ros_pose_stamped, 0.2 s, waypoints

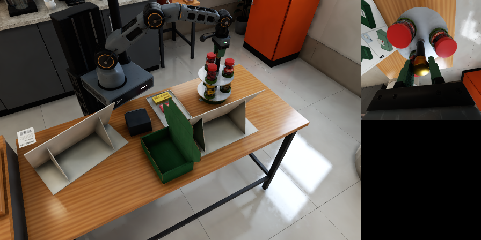R 413 473 1106, -1 0 -100, -93 38 1, 34. Base. Camera 1117 -543 1864, -48 49 -73, 71 70 0
pose: {position: {x: 0.4132, y: 0.4733, z: 1.1059}, orientation: {x: 0.557, y: -0.830, z: -0.001, w: 0.003}}
gripper: {position: 0.0345}
base: {forward: 0.0000, left: 0.0000, turn_left: 0.000}

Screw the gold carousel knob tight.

pose: {position: {x: 0.4116, y: 0.4720, z: 1.1058}, orientation: {x: 0.336, y: -0.942, z: 0.002, w: 0.000}}
gripper: {position: 0.0246}
base: {forward: 0.0001, left: 0.0000, turn_left: 0.000}
